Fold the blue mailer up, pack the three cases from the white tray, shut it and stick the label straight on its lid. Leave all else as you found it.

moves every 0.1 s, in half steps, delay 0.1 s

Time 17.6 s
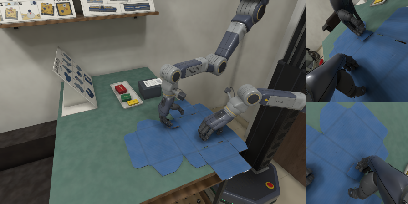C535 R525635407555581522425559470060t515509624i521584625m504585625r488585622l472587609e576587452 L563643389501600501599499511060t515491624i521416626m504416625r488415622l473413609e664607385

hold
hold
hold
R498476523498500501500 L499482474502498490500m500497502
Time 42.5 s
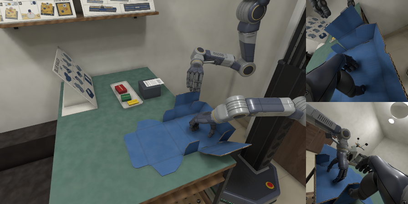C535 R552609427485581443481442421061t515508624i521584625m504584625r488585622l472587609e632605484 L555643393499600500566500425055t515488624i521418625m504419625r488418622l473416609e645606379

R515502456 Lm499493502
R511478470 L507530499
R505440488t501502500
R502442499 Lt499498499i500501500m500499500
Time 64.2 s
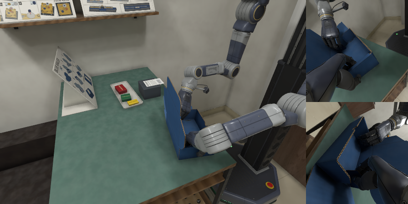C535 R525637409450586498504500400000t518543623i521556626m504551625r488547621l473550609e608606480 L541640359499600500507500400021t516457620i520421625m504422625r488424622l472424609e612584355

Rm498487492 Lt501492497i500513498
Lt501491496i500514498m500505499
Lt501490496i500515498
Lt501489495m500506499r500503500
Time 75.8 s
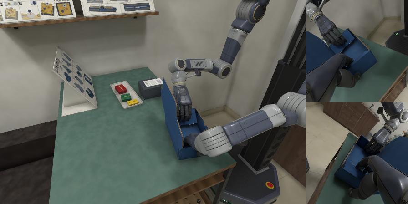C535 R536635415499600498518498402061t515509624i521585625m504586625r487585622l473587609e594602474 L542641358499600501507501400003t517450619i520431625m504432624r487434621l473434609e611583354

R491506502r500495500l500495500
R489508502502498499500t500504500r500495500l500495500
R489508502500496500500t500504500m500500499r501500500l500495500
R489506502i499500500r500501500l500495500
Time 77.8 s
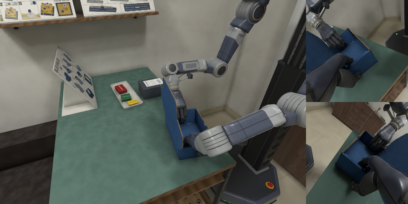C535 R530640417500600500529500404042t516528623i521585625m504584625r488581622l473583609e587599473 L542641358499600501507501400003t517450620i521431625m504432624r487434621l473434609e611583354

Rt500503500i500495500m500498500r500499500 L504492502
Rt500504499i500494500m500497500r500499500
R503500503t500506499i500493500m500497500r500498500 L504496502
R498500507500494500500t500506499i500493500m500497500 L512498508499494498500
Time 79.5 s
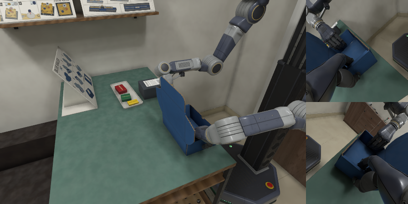C535 R526640421500600499546499411020t516542621i521578625m504577625r488574622l472581609e579596472 L549639366500600500526500403003t517449619i521431625m504432624r487434621l473434609e624595359

Rt501515493m500492498r500496499l500498500 B538500500
Rt502516493i500483497 B544500500
Rt502517492l500498500 B545500501
Rt502518491i500482496m500492498l500498500 L504498499 B541500501
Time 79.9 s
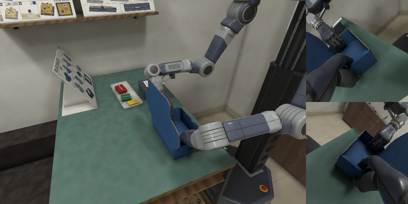C535 R511640415500600499546499411019t516542621i521577625m504576625r488574621l472579609e564596467 L533640360500600500526500403003t517449619i521431625m504432624r487434621l473434609e609595353

Rt502519491m500491498 B533500500
Rt502519490i499481496l500498500 B523500500
B510500500
Rt502521489i499480496m501491498r500496500l500498500
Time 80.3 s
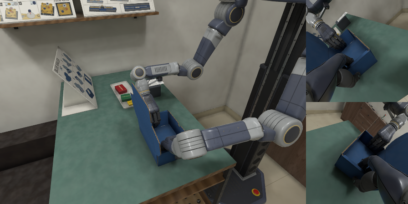C535 R497640409500600499546499411018t517543621i521577625m504575625r488573621l472577609e551596461 L519640354500600500526500403003t517449619i521431625m504432624r487434621l473434609e596595348

hold
Rt503522488i500480495m501491497r500496500l500498500
Rt503523487i500481495m500491498r500496499l500498500
Rt504523487i500481495r500495499l500498500
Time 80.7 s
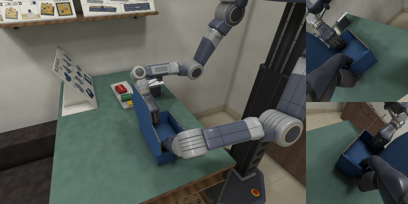C535 R497640410500600499546500411011t516546620i521572625m504572624r488570621l472575609e551596461 L520639354500600500526500403003t517449619i521431625m504432624r487434621l473434609e596595347

Rt503521488m500494499r500496499l500498500
Rt504522487i499483495m500494498r500497500l500498500
Rt504523486i499482495m500493498r500497500l500498500
Rt504524485i499481494m500492498l500498500
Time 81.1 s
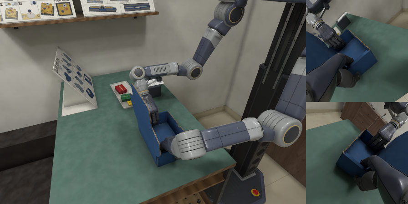C535 R496640410500600500546500411004t516549619i521568624m504568624r487567621l473573609e550596461 L519640354500600500526500403003t517450620i521431625m504432624r487434621l473434609e596595347

R501498502t504525485r501496499l500498500 L501498502t503478486i499520493m500507497r500503500
Ri500481494l500498500 Lt501490495i500509498m500503499r500501500
Rm500492497l500498500 Lt500501500i500499500m500499500r500499500
Rt504526484i500480494m500491497r500496499l500498500 L503496500t500502500i500498500m500498500r500498500l500498500
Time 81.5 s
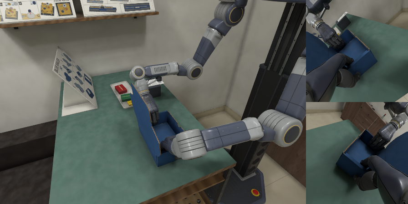C535 R496640410500600499546500411003t516549619i520568625m504567624r488566621l473570609e550596461 L519640354500600500526500403003t517450620i521431625m504432624r487434621l473434609e596595347

L503492500t500502500i500497500m500497500r500497500l500496500
R503500500l500498500 L501462507501492502500t500503500i500496500m500496500r500496500l500495500
L499422517504480502500t499522503i500490500m500489501r500489500l500489500
L502414530504470502500t498538503i500483500m500481501r500485501l500483500
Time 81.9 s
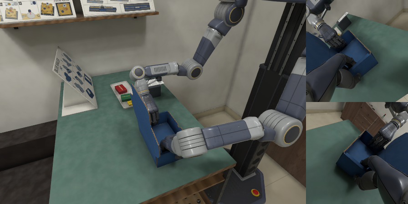C535 R496640410500600500546500411003t516550619i521568625m504567624r488566621l473569609e550596461 L519636354499600500528500404011t517454621i521427625m504429624r487431621l473430609e596595347

Ri499479493m501490497r500496499l500498500 L505428540504464502500t498543501i500487500m500485501r500485501l500488500
L513454552505456503500t499524500i500494500m500493500r500493500l500494500
L516474565505446503500t499505500i500502500m500502500l500497500
Rm500490496r501495499l500498500 L519484571504440502500
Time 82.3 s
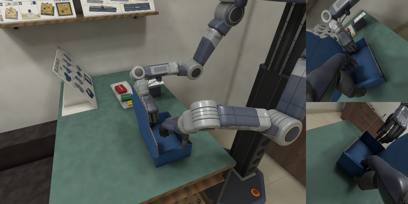C535 R496640410500600499546500411003t516550620i520568625m504567624r487566621l473566609e550596461 L520621363497600503553504415069t515496624i521412625m504412625r487415622l473416609e602599353

L518486577503438503500
L515490582504442505500i500501500
L509496587504446505500
Rl500501500 L498502596502450506500
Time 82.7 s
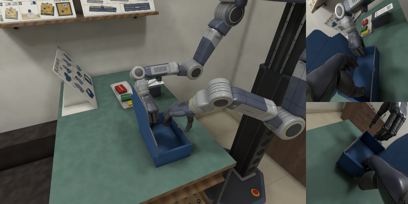C535 R496640410500600499546500411003t516550620i520568625m504567624r488565621l473565609e550596461 L523618379493600504585508448061t514491624i521415626m504415625r487416621l473413609e615605365

L492506607502454506500
L492512604502458506500
L493518593502462506500
L494522561501476504500
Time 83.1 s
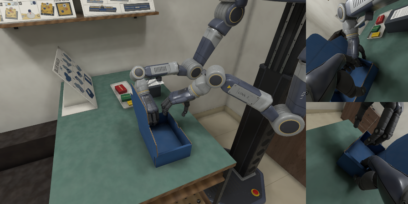C535 R496640410500600500546500411003t516550620i520568625m504567624r488565621l473565609e550596461 L522619402488599502597512480061t515491624i521415626m504415625r487416621l473413609e618606368

L498524525
L501516504
hold
hold
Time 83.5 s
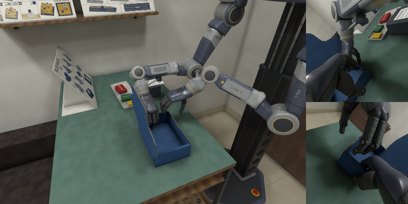C535 R496640410500600499546500411003t516550620i520568625m504567624r488565621l473566609e550596461 L521624410486599501599514491061t515491624i521415626m504415625r487416621l473413609e616606369

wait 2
Rt504525485m501489496r500495498l500499500
hold
L503500497
hold
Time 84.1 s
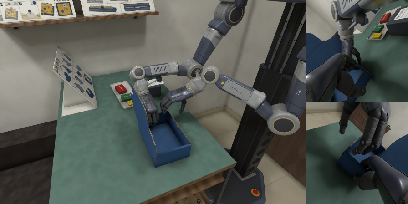C535 R496640410500600499546500411003t516549620i520568625m505567624r487565621l473565609e550596461 L521624410486599501599514491061t515491624i521415626m504415625r487416621l473413609e617606369

L502498499
hold
hold
L502508499500504500500
L502518499500510500500
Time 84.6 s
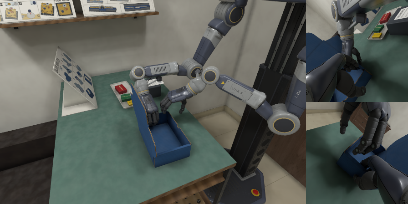C535 R496640410500600500546500411003t516549620i520568625m505567624r487565621l473565609e550596461 L521624409486599501599514490061t515491624i521415626m504415625r487416621l473413609e617606369

R502502499 L504524499
R502506499 L507528499
R503510500 L507532499
R500512500 L509542498
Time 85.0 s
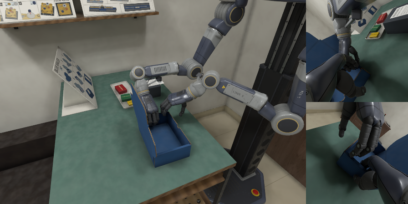C535 R496640410500600499546500411003t516549620i520568625m505567624r487565621l473565609e550596461 L521628409484599502598516486061t515491624i520415625m504415625r487416621l473413609e620606369

R500516500 L510554497
R502518499 L510562497i501503501
R502518499 L510562497
Li502507502
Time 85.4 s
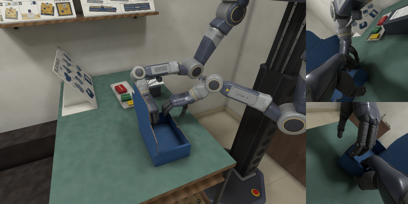C535 R496641410499600499546499411003t516549620i520568625m505567624r487565621l473565609e550595461 L522629410478597503597522486064t515491624i520410624m504415625r487416621l473413609e624606370

Li502509502
Li502511502
Li501513502
Li500514502
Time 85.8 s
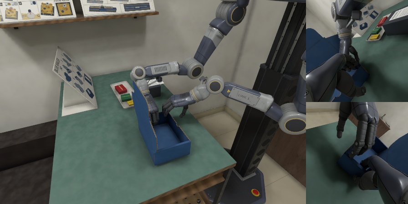C535 R496641410499600499546499411003t516549620i520568625m505566624r487564621l473565609e550595461 L522630410477597504596524486064t515491624i522409624m504415625r487416621l473413609e626607370

Rt502521488i500484495m500491496r500497499l500501500 L505550493t500496500i500511501m500503500r500503500l500504500
R500514497t500508497i500494499m500497499r500499500 L509518492495500475500t500495500i499511501m500505500r500505500l500505500
R502508499t500499500i500501500m500501500r500501500 L513480484495502475500i499513500l499505500
R500504500t500498500i500502500m500502500r500502500l500502500 L502456456495508478500i500505501m500501500r500501500l499501500
